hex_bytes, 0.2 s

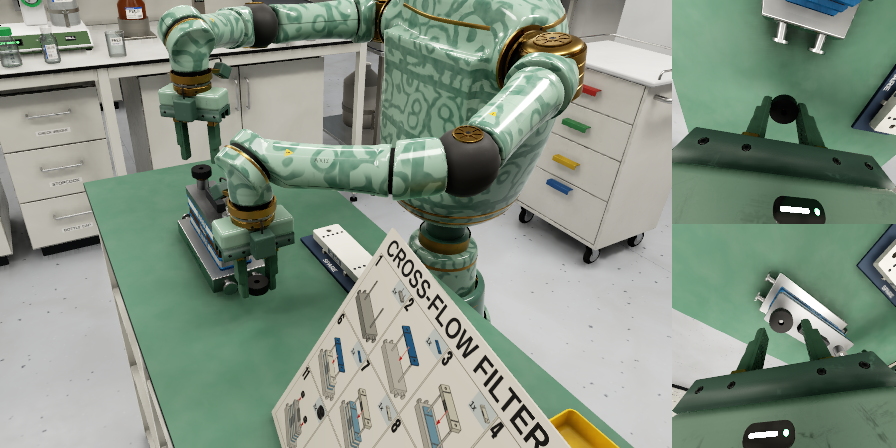R -235 413 917, 1 100 0, 97 -1 -24, 47. L -108 526 680, 1 100 0, 87 -1 49, 34. Base. Camera 591, 2 52 86, 100 -3 0

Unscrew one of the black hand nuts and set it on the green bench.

8097F384A80080080092980780389A800800800C70800800800
